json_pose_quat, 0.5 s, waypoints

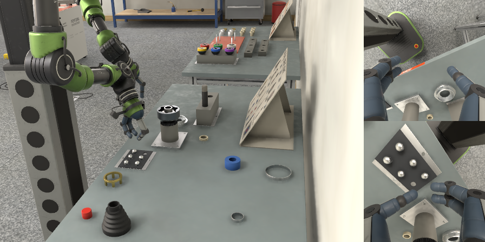R 207 -32 60, 0 0 -100, -73 68 0, 21, tips 0 -20 130, 12 18 131, -12 18 130. L 135 260 101, 0 0 -100, 65 76 0, 87, tips 0 53 145, 12 -51 147, -12 -51 147. Base. Camera 523 -1303 706, -11 91 -41, 99 9 -5
{"right": {"position": [0.207, -0.032, 0.060], "rotation": [0.001, -0.398, 0.917, 0.000], "gripper": 0.021, "thumb": [0.000, -0.020, 0.130], "index": [0.012, 0.018, 0.131], "middle": [-0.012, 0.018, 0.130]}, "left": {"position": [0.135, 0.260, 0.101], "rotation": [0.000, -0.346, -0.938, 0.001], "gripper": 0.087, "thumb": [0.000, 0.053, 0.145], "index": [0.012, -0.051, 0.147], "middle": [-0.012, -0.051, 0.147]}, "base": [0.000, 0.000, 0.000]}

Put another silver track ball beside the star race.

{"right": {"position": [0.199, -0.041, 0.005], "rotation": [0.000, -0.392, 0.920, 0.001], "thumb": [0.000, -0.019, 0.129]}, "left": {"index": [0.012, -0.052, 0.147], "middle": [-0.012, -0.052, 0.147]}}
